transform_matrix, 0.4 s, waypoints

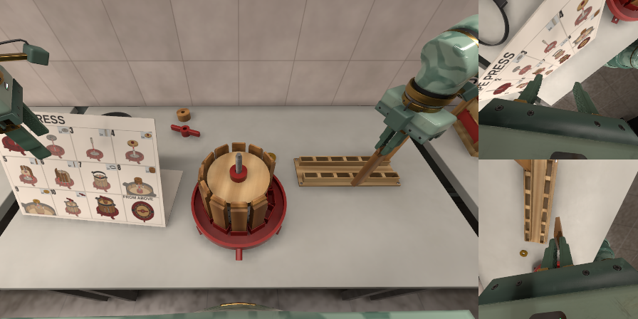R 430 -329 1078, 0 -1 -100, -92 -39 0, 7. L 403 373 1139, 0 -1 -100, -85 -52 1, 61. Base. Head -1 52. Camera 120 -1 1434, 62 -1 -79, -1 -100 0
right matrix: 0.389 -0.921 0.002 0.430 -0.921 -0.389 -0.006 -0.329 0.006 0.000 -1.000 1.078; gripper: 0.007
left matrix: 0.521 -0.853 -0.002 0.403 -0.853 -0.521 -0.008 0.373 0.006 0.006 -1.000 1.139; gripper: 0.061
base: 0.000 0.000 0.000
head: -0.014 0.906

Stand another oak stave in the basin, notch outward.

right matrix: 0.697 -0.717 -0.004 0.376 -0.717 -0.697 -0.010 -0.192 0.005 0.010 -1.000 1.089; gripper: 0.000
left matrix: 0.521 -0.853 -0.002 0.403 -0.853 -0.521 -0.009 0.373 0.007 0.006 -1.000 1.139
